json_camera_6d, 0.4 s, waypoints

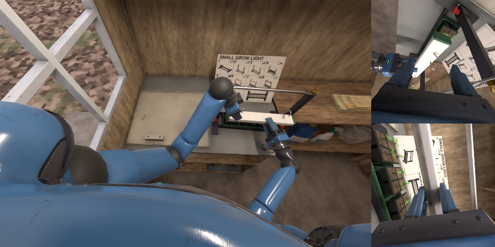R 417 -7 715, -16 -84 51, 0 -52 -86, 30. L 221 -63 629, 49 21 85, -24 -90 36, 75. Base. Camera 792, 0 -51 -86
{"right": {"position": [0.417, -0.007, 0.715], "rotation": [-0.988, 0.133, -0.080, 0.000, -0.519, -0.855], "gripper": 0.030}, "left": {"position": [0.221, -0.063, 0.629], "rotation": [-0.837, 0.379, 0.394, -0.240, -0.902, 0.359], "gripper": 0.075}, "base": [0.000, 0.000, 0.000]}

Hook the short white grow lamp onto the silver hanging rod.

{"right": {"position": [0.421, -0.052, 0.714], "rotation": [-0.988, 0.133, -0.080, 0.001, -0.512, -0.859], "gripper": 0.000}, "left": {"position": [0.101, -0.060, 0.662], "rotation": [-0.750, 0.591, 0.298, -0.498, -0.800, 0.334], "gripper": 0.075}, "base": [0.000, 0.000, 0.000]}
